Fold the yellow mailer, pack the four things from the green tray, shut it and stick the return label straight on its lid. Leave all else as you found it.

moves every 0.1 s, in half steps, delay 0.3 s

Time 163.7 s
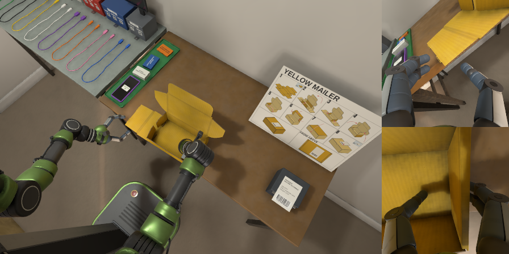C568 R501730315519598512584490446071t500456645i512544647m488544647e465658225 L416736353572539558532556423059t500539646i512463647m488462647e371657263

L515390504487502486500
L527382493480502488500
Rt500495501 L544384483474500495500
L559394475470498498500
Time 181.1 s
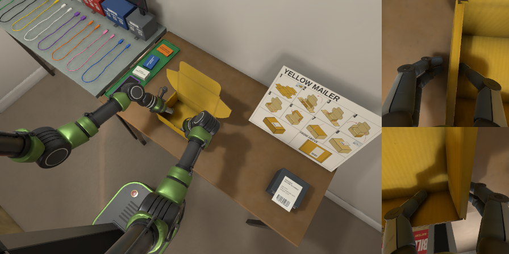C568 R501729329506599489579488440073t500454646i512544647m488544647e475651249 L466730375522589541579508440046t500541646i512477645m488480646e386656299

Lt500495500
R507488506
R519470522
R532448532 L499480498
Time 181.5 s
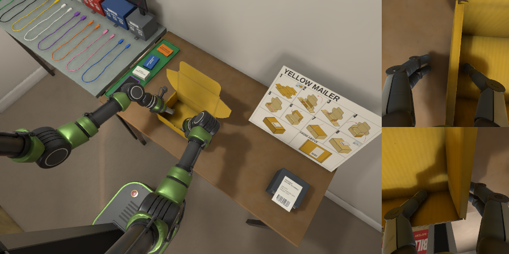C568 R501729329506599489579488440073t500454646i512544647m488544647e475651249 L466730375522589541579508440060t500541646i512463647m488463647e386656299

R540428534 L501448498
R545414525 L496418501
R551406512 L491400504
R552416500503500497500 L483404508499498504500
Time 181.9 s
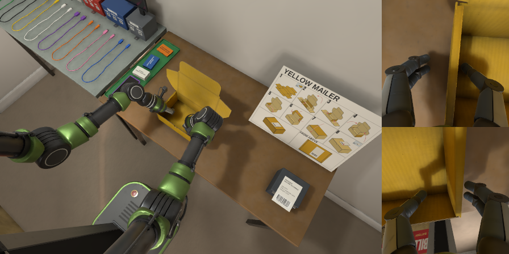C568 R504724333506599489579488440073t500454646i512544647m488544647e477650251 L466728375522589541579508440059t500539646i512463647m488463646e386656299

R548438493510498493500 L480420511493498509500
R546466484521496483500 L480444513485496517500
R550490477537494473500 L477468514471494529500
R546500478537494471500 L480484513468494531500
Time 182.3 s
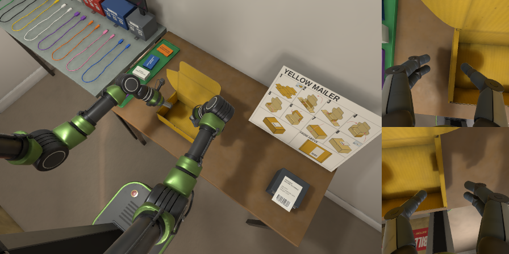C568 R513710335508599491579488440073t500454646i512544647m488544647e481648254 L465712376520589540579509440059t500539646i512463647m488463646e384656297

R532502482529496479500 L485492508476496525500
hold
hold
hold
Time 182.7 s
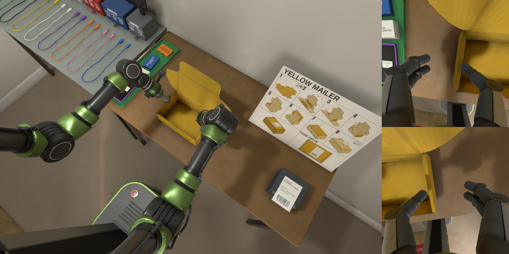C568 R520709333520598507579488440073t500454646i512544647m488544647e478652246 L462709377508596528580511441059t500539646i512463647m488463646e388654303

hold
R497506495 L499506498
R496514493 L497514495
R496520493 L497520495
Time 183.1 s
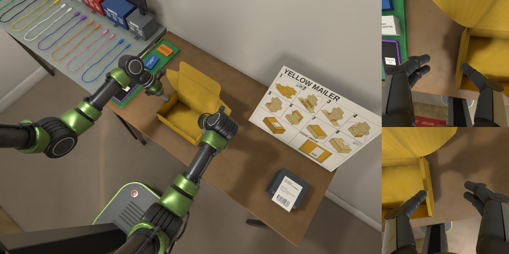C568 R521709332523597511579488440073t500454646i512544647m488544647e476653242 L461709378504597525579512440059t500539646i512463647m488463646e391653306

R497522495 L497522495
R499526498 L499524498500502500500
R499526498 L499526498
R498520499 L496524499
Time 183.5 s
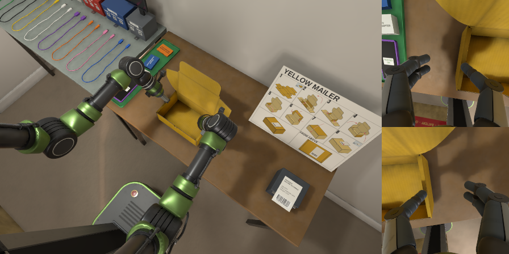C568 R521711331523597511579488440073t500454646i512544647m488544647e476654241 L461711377504597525579512440059t500539646i512463647m488463646e390653306

R501518498 L496522499
hold
hold
Lt500502501
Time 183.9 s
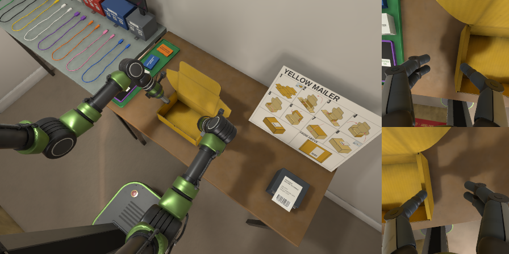C568 R521713331522597513579490440072t500455645i512544647m488544647e476653242 L461713377506597525579511440058t500538645i512463647m488463646e391653306

R501516498495502496500
Lt500503502
hold
hold
R501488498t500502501i500497500m500497500 L496492499t500507502i500496500m500496500
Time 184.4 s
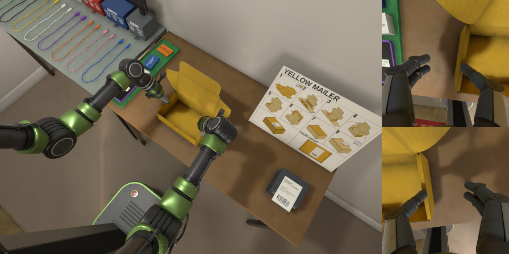C568 R521713332521597513579491440072t500455645i512544647m488544647e476653242 L461713377506597525579510440058t500538645i512463647m488463646e391653307

R501466496498496493500t500504501 L496468501503502505500t500514501i500490500m500491500
R510460493507478481500t500509500i500495500m500494500 L489462501512518508500t500515500m500491500
R520466489519458468500t500510499i500494499m500494499 L483462501523538508500
R524476480528442458500t500499500i500499500m500501500 L471472498528554512500t500500499
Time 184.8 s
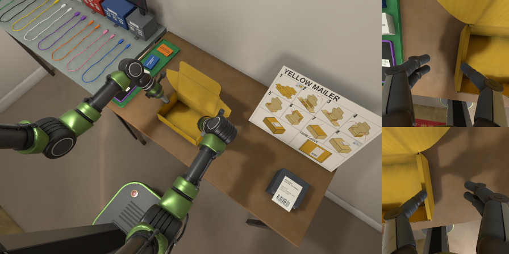C568 R521712331522597512579490440071t500455645i512543647m488543647e476654241 L461712377506597524579511440063t500541646i512461647m488461647e390653306

R526478480533434451500i500502500m500503500 L467482499530560513500t500496500
R527476485533432449500 L466488501530564513500t500496500
R527474491534432447500m500501500 L468492503529564514500
R526470495532432447500t500499500 L468494501527566514500
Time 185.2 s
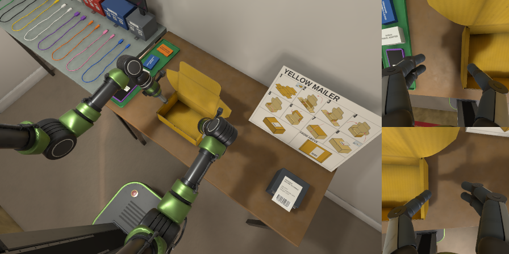C568 R525707330533590528588481457060t500462645i512539646m488539646e472656234 L458707378507594534565521427081t500551646i512453647m488453647e388654304

R523464494532432447500 L467492499527566516500
R519458493532432445500 L464492496525566515500
R512456493532432445500 L460492493522566517500
R510452494530432444500 L459492490520566516500
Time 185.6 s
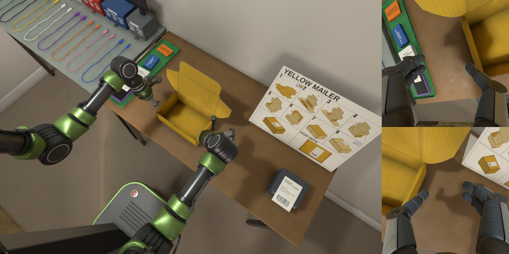C568 R529703330541572556591460486065t500459645i512541647m488541646e469657227 L453706379515588545534538414078t500548646i512453647m488453646e386655300

R508452494531434442500 L460494489520568516500
R505450495529434442500 L458494488518568518500
R502452492529434442500 L456494486516568517500
R500450492529434442500 L452492484515568519500
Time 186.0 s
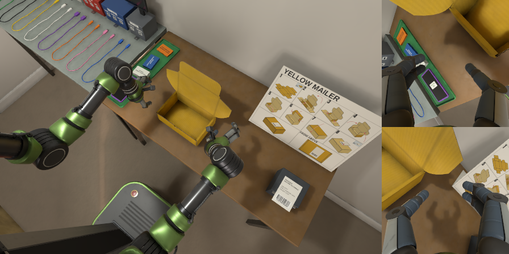C568 R532695329533549581576435508065t500458645i512541647m488541646e467658223 L447704378525584549498550414078t500548646i512453647m488453646e382657297

R499450489530436440500 L449492481513568520500
R497452487530436440500 L448490479513568520500
R496454484530436440500 L446490478510568522500
R494456484530436438500 L442488477510568524500
